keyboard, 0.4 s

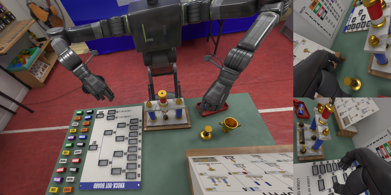R -291 508 409, 1 100 0, 76 -1 -64, 38, tips 15 20 124, 23 73 125, 6 73 125, -10 40 66, -21 39 59. L 174 563 332, 0 100 1, 71 0 71, 62, tips 15 6 124, 15 -99 125, 6 -44 74, -10 -40 66, -22 -39 60. Base. Camera 1641, -15 80 59, 98 18 0

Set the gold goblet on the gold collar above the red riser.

R> x1 L> d66 f55 s17
